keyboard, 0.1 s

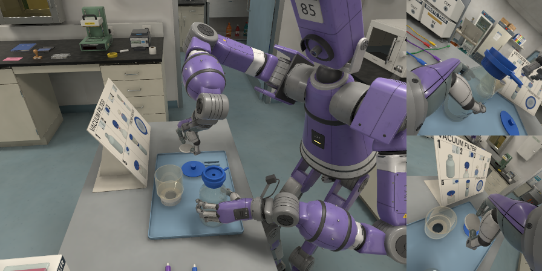R -48 523 704, 0 100 0, -56 0 83, 25, tips 16 20 107, 16 75 107, 6 45 64, -10 42 58. L 25 619 588, -54 34 77, 82 0 57, 77, tips 15 0 124, 21 -92 125, 4 -93 125, -12 -94 121. Base. Camera 712, 0 56 83, 100 0 0

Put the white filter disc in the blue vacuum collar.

R> d13 r9 s21 x15 L> x15
